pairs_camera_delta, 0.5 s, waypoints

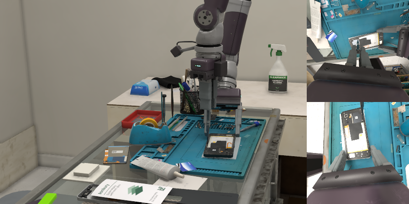R 192 82 1428, -9 93 -35, -98 -2 20, 74. L 140 5 1307, 2 96 27, 61 -22 76, 14. Base. Camera 486, -3 -96 -26

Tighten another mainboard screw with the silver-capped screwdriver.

R: position x=+0 y=+0 z=+0 rotation rx=-0.1 ry=+0.0 rz=+0.0 grip=-6 | L: position x=+2 y=+4 z=+0 rotation rx=+0.1 ry=+0.0 rz=+0.0 grip=-14 | base forward=+0 left=+0 turn_left=+0.0
